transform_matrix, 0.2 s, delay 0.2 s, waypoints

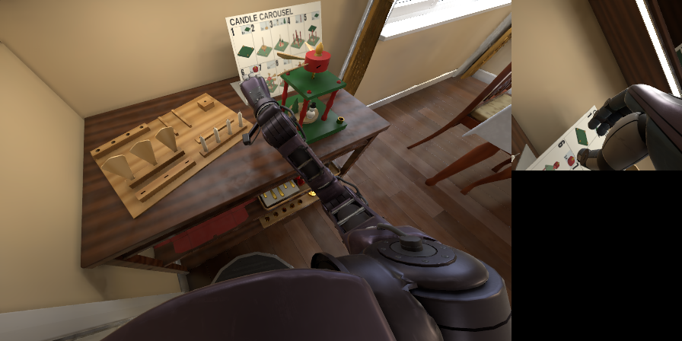R 585 -98 175, 82 -7 -57, 55 35 76, 24, tips 13 21 104, 17 57 105, 3 58 105, -11 58 102, -23 60 92. Base. Camera 119 -17 485, 53 -12 -84, -22 -98 0
matrix: -0.141 0.554 0.821 0.585 0.934 0.348 -0.074 -0.098 -0.327 0.756 -0.567 0.175; gripper: 0.024; thumb: 0.013 0.021 0.104; index: 0.017 0.057 0.105; middle: 0.003 0.058 0.105; ring: -0.011 0.058 0.102; little: -0.023 0.060 0.092
base: 0.000 0.000 0.000

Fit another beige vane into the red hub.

matrix: -0.619 0.654 0.434 0.567 0.775 0.422 0.470 0.034 0.124 0.627 -0.769 0.147; gripper: 0.025; thumb: 0.013 0.020 0.104; index: 0.017 0.058 0.105; little: -0.023 0.059 0.092
